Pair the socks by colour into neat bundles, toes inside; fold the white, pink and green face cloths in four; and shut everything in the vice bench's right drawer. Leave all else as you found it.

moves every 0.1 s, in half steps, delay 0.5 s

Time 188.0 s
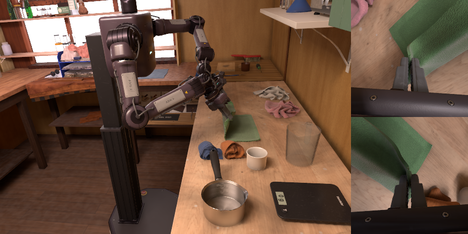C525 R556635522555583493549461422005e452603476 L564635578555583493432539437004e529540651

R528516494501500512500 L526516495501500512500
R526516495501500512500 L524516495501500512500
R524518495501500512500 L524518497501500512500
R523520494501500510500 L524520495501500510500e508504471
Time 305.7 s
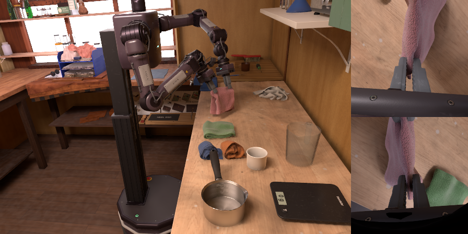C525 R547623584546588489545466418010e463609533 L568623596518594469455535582008e537533685

R525500478488474495500 L507500496492472494500
R527498478490476494500 L507498494492474494500
R525498478490476494500 L508498492490474493500
R525498478488474495500 L506498492490474493500
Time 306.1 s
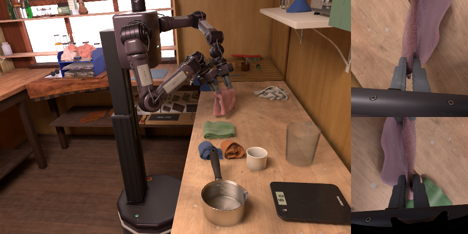C525 R552623579551585491562456434010e462608530 L570623595530589466439545565008e536537688

R526498480490474494500 L503498495492474492500
R524498483492474492500e515486473 L503498495493472491500
R523498485492474492500e518480460 L502500493493472491500
R522502483492476492500 L502502493493474491500
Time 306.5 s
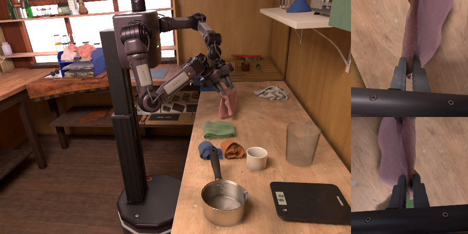C525 R558623574556583495571449451010e462607527 L572623594540586468430552549008e536540687

R523504485493476491500 L500502494493474491500
R521504488493476491500 L498504494493474491500
R514502492494480493500 L498502494496480493500e508510469
R507500496497488497500 L498502499499488496500
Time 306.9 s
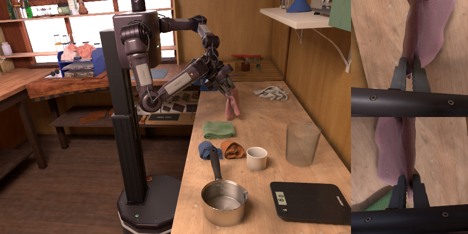C525 R563623571560580499576443467010e464606524 L573623593550581471425558533008e537542685

R502498499499494498500 L498498501499494498500
hold
L497498503
hold
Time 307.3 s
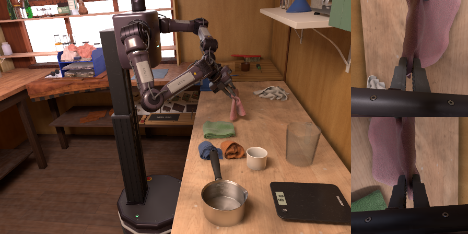C525 R569624567564577506577438485009e467600513 L574624591560577478424564515008e538546679

hold
hold
hold
hold
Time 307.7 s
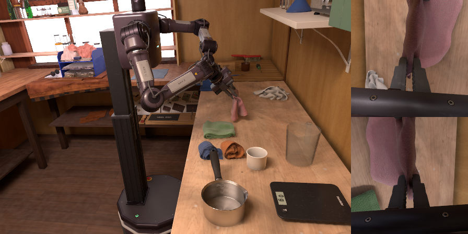C525 R570624567565576509576436490009e467599510 L574624590563576481425565510008e539547676

R499498502
hold
R499498502
hold
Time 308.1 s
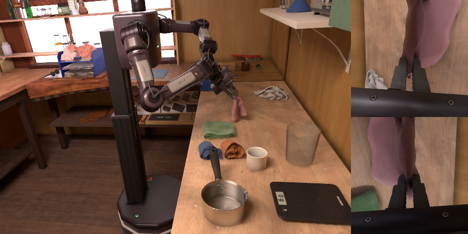C525 R570624567565576509576436490009e467599510 L574624590563576481425565510008e539547676

hold
hold
hold
hold
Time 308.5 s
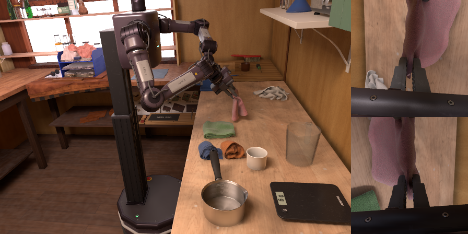C525 R570624567565576509576436490009e467599510 L574624590563576481425565510008e539547676

hold
hold
hold
hold
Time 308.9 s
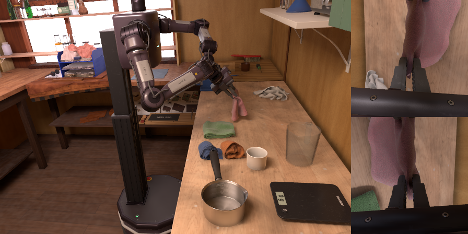C525 R570624567565576509576436490009e467599510 L574624590563576481425565510008e539547676

hold
hold
hold
hold
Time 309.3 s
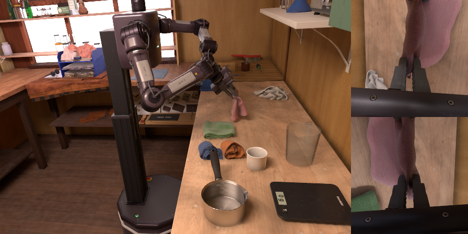C525 R570624567565576509576436490009e467599510 L574624590563576481425565510008e539547676

hold
hold
hold
hold
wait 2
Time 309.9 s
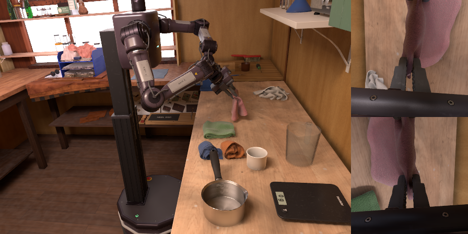C525 R570624567565576509576436490009e467599510 L574624590563576481425565510008e539547676

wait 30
R498502501 L498502501
R498508501 L498510501
R498518501498500499500 L497520503
R496524501 L497524503499498502500
R490524501 L490526503
R484520502499498498500 L482522503498500499500
R474514505499498496500 L474514505
R470508504499500496500 L471508506499500498500
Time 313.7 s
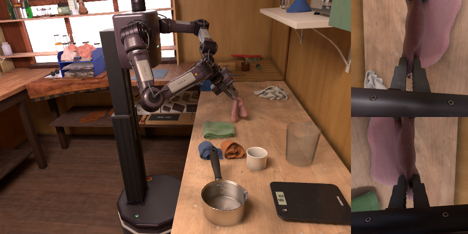C525 R570627567565576509576436490009e467598509 L574626590563576481425565510008e539548676

R468506505499500496500 L466508505499500498500
R468508505 L468508505499498496500
R470510504499500496500 L470508504499498496500
R472512504499500496500 L472512504499500496500e500504494
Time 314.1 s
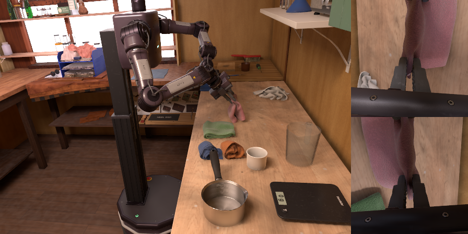C525 R567632567566575509575435490009e464595504 L571631591563576481424565509008e538550676

R472512506499498496500 L472514506499500496500
R474516505499498496500 L474514505501500496500
R474518505499500496500 L474518505499500496500
R474518505498500494500 L474520505499500496500
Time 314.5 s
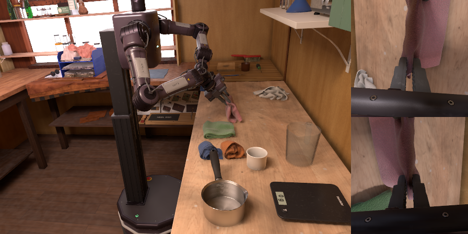C525 R561634568567574508574433490009e461591499 L564634592564574481426566509008e538553676

R476518505 L474518505499500496500
R476520505499500496500 L476518505499498496500
R476520505499500496500 L476520505499498496500
R478520502498500494500 L476520505499500496500
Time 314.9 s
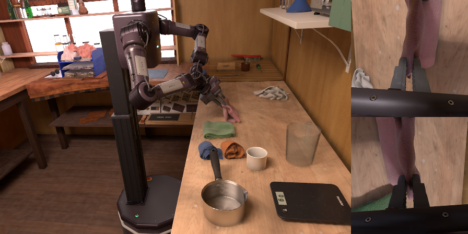C525 R556637569569572508573432491009e460588496 L559637592566573481427568510008e537554675

R478520504 L476520505499500496500
R476520505499500496500 L478520504499500496500
R476522505499500496500 L478522504499500496500
R478522504499500496500 L478522504499500496500
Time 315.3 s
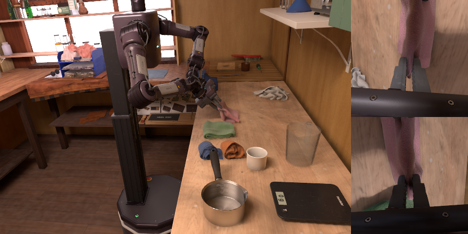C525 R550642569571570508570430491009e459586494 L554642593568571481429570509008e537557673

R480522503499500496500 L480522503
R481524505 L480522503499500496500
R481524505499500496500 L480524503
R480522503 L483522505
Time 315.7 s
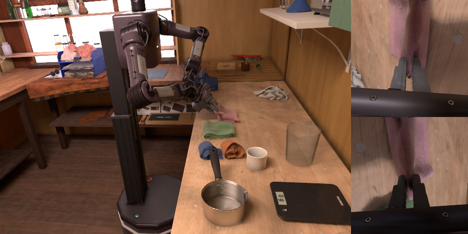C525 R546646570573568508569428491009e459587494 L549646594569569480431572509008e537558671

R486518502 L487516504499500498500
R490510503499500498500 L490510503
hold
R499500502 L499500502
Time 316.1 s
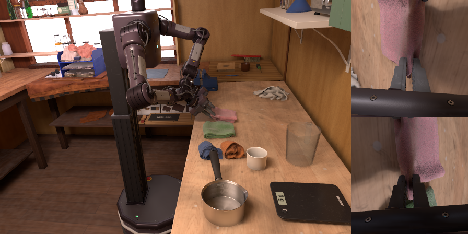C525 R542652570574567507567427491009e458588495 L545652594571567480433574509008e537559666

hold
hold
hold
hold
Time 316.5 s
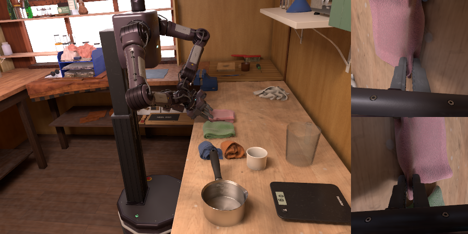C525 R540655571575566507566426491009e456590497 L543655594571567479433574509008e537560663

R499498502500500500504 L499498502499500498504
R499498502500500500510 L499498502502500499510
R498498501500500500503 L498498501502500499504
R496496501500500500512 L499498502499498498513
R497496503 L496496501
R495496504500500500509 L494496502500500500509
R491496505 L488496503
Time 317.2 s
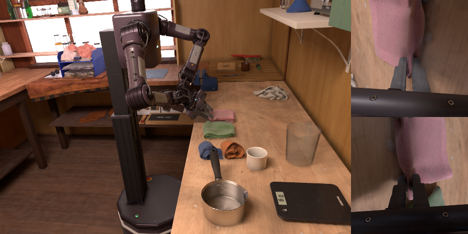C525 R540655571575566507566426491009e456590497 L543655595572567479434574509008e537561663

R485496504 L483496505
R476496505 L478496504
R472496506 L474496503
R471498506501500502500 L472496504
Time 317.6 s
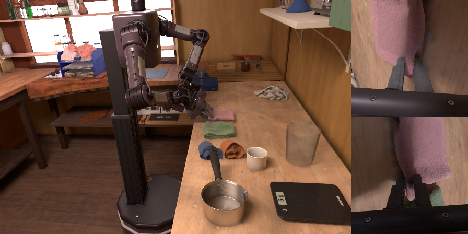C525 R540655571575566507567426491019e456590497 L543655595572566480434575509013e537561663

R472498504 L472498506501500502500
R472496504 L472498506
R472494506501500502500 L472494506501500502500
R476488505499500504500 L476488505499500504500
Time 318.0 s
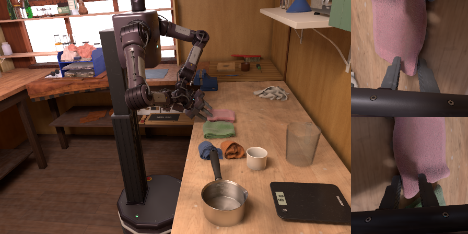C525 R536654571575566507567426491027e455590496 L539654595572567480434574509025e536564665

R482482503500500506503 L480482503500500506503
R487478504502500506500 L485478504502500506500
R490474503502500506500 L490476503502500506504
R492474502500500506500 L492476502500500506500
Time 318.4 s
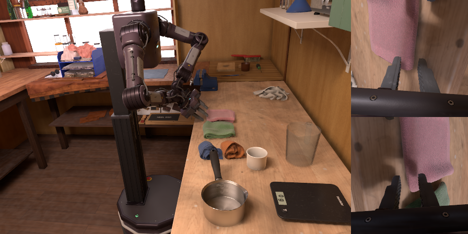C525 R530654572574567508568427491027e452590496 L533654596571568480433573509025e534567667

R494476502500500506500 L495476504500500506500
R496482501 L497480503501500504500
R499488502501500502500 L499488502501500502500
R499494502
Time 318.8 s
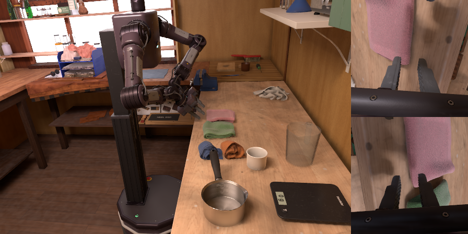C525 R527650572571570508570430490027e452588495 L530650596568570481430571510025e532570672

L500498500
R498498501 L500498500
hold
L499498502
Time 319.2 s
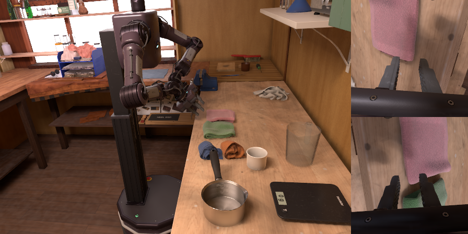C525 R526645572568573508573433490030e452586493 L529645597565574481427567510029e527575681

R504496499501502502500 L504494507499498502500
R512492497501504504504 L512488513497494505505
R525484493501506504500 L527480524494488510500
R537480490502508506507 L540474532494484514508e441536562
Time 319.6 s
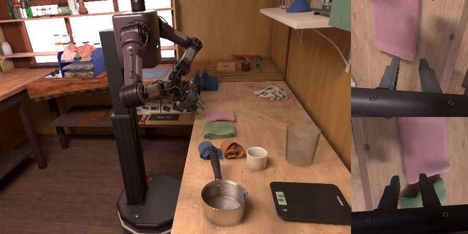C525 R526645572568573509574433490030e452586493 L529645597565574481427567510029e527575681

R539478491502508508500 L548472538494480514500e424552555
R537480492504508507500 L550474538493480512500e418560533
R537482490504508507500e484520517 L551474535491480513500e421562508
R535484490502508508504e479536535 L553476535491478513500e425564484
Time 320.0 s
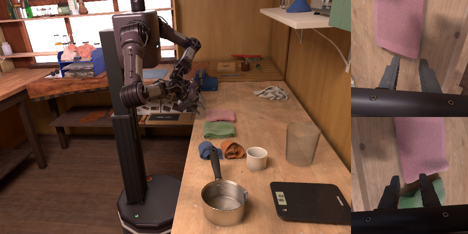C525 R528644572566574508575435488030e452586493 L531643598563575482424565507029e525576684

R533490491503510510500e475550553 L553482533491476511500e426562467
R533494493505510509500 L552488531490476509503e428560452
R532496495504508507500 L553494533490474509500e438552441
R530498496504508507500 L552496531490474509500e450540433
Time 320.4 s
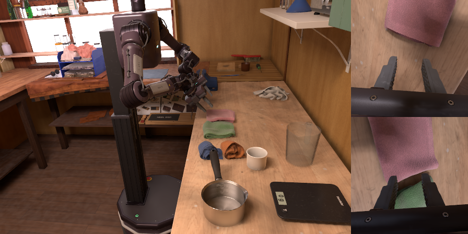C525 R539639569563578505577439481037e451587493 L544637607555582487417555490037e505590696

R531498498504510507500 L552496529492474508500e463530434
R529500498505510509503 L551496527492474508500e476520436
R529500498505508509500 L551496527490474507500e489512445
R527500501504508507500 L551498527488474508500e505506457
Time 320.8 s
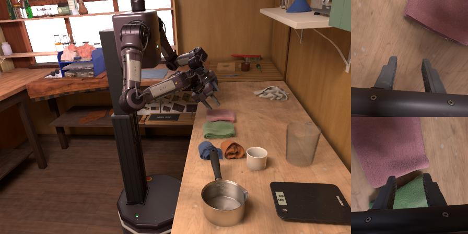C525 R546637567557582503579445474041e447598507 L555635614549586490416545471037e489604686

R527498501504508507500 L553498527490474507500e520500467
R527500499505508509500 L553498525489474505500e530494479
R525500501505510509500 L550498523489474505500
R523498502504510507500 L550500523489474505500
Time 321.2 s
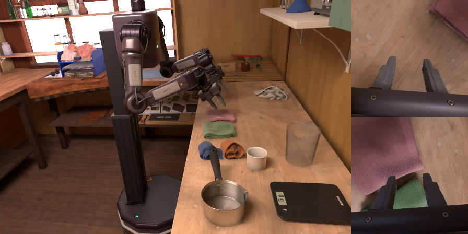C525 R553638566552585502581452466044e448607523 L567635621544589493420536452040e482609671

R523500500504510507500 L550500521488474503500
R523500500506510507500 L550500521488472501500
R523500502506510507500 L552502521488472501500
R521502500507510509503 L551502519490472501500
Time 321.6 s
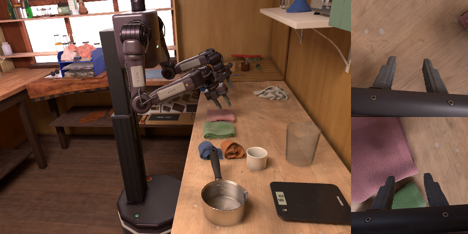C525 R559638566547588502581458460044e451610533 L577636626541591493428527436040e485609666

R521502500507510509500 L551502519490472501500
R519502501506510507500 L550504517490472501500
R519500501506510507500 L550508517492472500500
R519502501506510507500 L550510515491472498500
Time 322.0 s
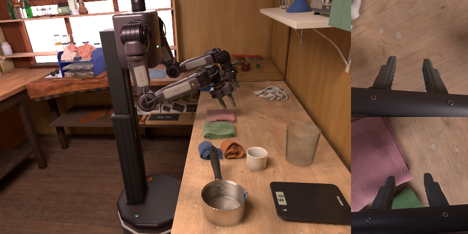C525 R565638566541591503580465451044e459611544 L590637631539592493445517419040e494606665

R519504501505510505500 L549514513491472496500
R516506500506510507500 L550518515491472496500
R515506500506512507500 L549520513493472498500
R515506502505512505503 L551520511493470498500
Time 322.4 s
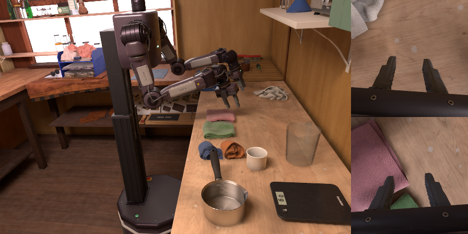C525 R569639566536593504578472444047e464610548 L601638634539592495461511409040e500603667

R515506502505510505500 L550522509493470496500
R513506503506510507500 L548522507495472495500
R507504502505508505500 L535516507497480497500
R504502501504506501500 L519508503497488497500
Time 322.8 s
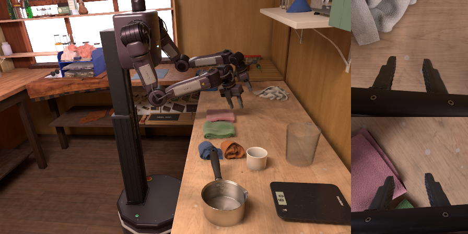C525 R574641567531595506574480436047e471609552 L614643638541591498485504401040e509597669

L506502498
R498498499500500500500 L498498499
R496498499
hold
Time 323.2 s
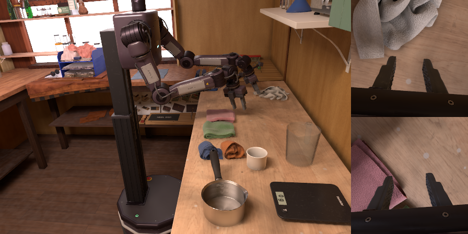C525 R578642568527596508570486430050e475607554 L625648640543590503505500400040e516592667

hold
hold
hold
hold
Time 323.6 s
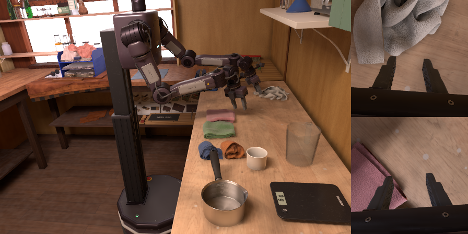C525 R578642568528596508569486429050e475607554 L626649640544590503507499400040e517591667

R497498497
L495496497
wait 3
L501502502
L503506503
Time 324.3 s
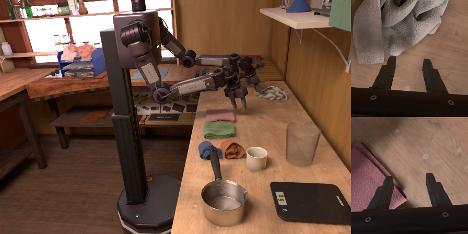C525 R578642567528596508569486429050e475607554 L626649640544590503507499400040e517591667

L509512504502498499500
L512516507
L515518508
L515518508
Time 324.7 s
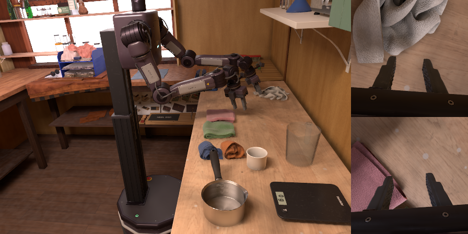C525 R578642567528596508569486429050e475607554 L626649640544590503507499400040e517591667

L510512506500500500500
L503506503
L498502501
hold
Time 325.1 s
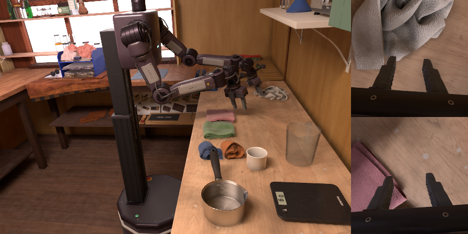C525 R578642567528596508569486429050e475607554 L630653642544590504508500400040e520588665

hold
hold
L498500501
L500504500
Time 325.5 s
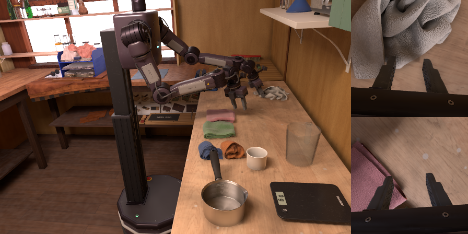C525 R578642567528596508569486429050e475607554 L632655643544590504508500400040e522586664

L502504499
L500506500
L499506498
L498504501
L498502501
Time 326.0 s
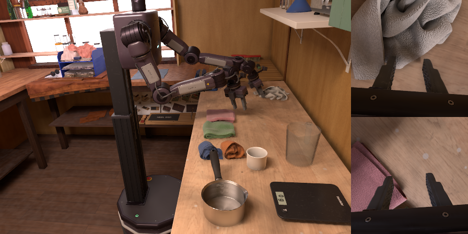C525 R578642567528596508569486429050e475607554 L632656643544590504508500400040e523585663

L498502501500500500494
hold
hold
hold
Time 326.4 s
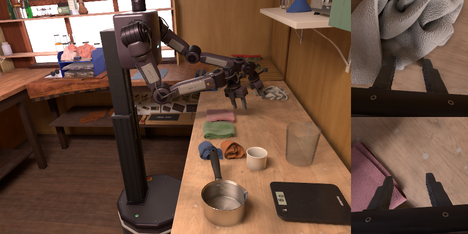C525 R578642567528596508569486429050e475607554 L633658643544590504508500400040e524584662

hold
L496502501
hold
L496504499
